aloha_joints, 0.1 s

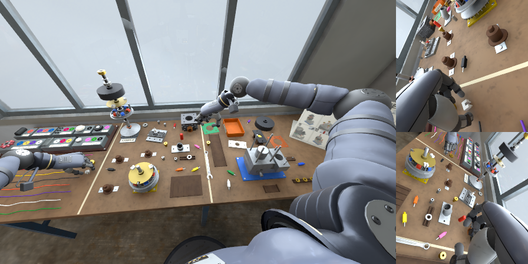R joints 99 67 -103 105 107 -50 -25, 520 -259 972, 0 0 -100, 56 83 0, 20, tips 17 22 106, 17 72 108, 6 43 74, -10 40 66, -21 39 60. L joints 73 40 -92 42 132 -65 -105, 639 332 799, 17 1 -99, -5 100 0, 19, tips 15 -23 124, 15 -71 126, 6 -43 74, -10 -40 66, -22 -39 59. Torso joints 674. Base. Head -24 45. Camera 124 -33 1388, 65 -29 -71, -41 -91 0
[1.266, 0.705, -1.611, 0.732, 2.303, -1.126, -1.825, 0.20, 0.015, -0.023, 0.124, 0.015, -0.071, 0.126, 0.006, -0.043, 0.074, -0.010, -0.040, 0.066, -0.022, -0.039, 0.059, 1.736, 1.177, -1.799, 1.826, 1.869, -0.879, -0.437, 0.21, 0.017, 0.022, 0.106, 0.017, 0.072, 0.108, 0.006, 0.043, 0.074, -0.010, 0.040, 0.066, -0.021, 0.039, 0.060, 0.674, 0.000, 0.000, 0.000, -0.420, 0.785]

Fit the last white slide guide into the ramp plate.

[1.266, 0.705, -1.611, 0.732, 2.303, -1.126, -1.824, 0.13, 0.015, -0.028, 0.124, 0.015, -0.068, 0.125, 0.006, -0.043, 0.074, -0.010, -0.040, 0.066, -0.021, -0.039, 0.059, 1.736, 1.177, -1.799, 1.827, 1.869, -0.879, -0.437, 0.21, 0.017, 0.022, 0.106, 0.016, 0.072, 0.108, 0.006, 0.043, 0.074, -0.010, 0.040, 0.065, -0.022, 0.039, 0.059, 0.674, 0.000, 0.000, 0.000, -0.419, 0.785]
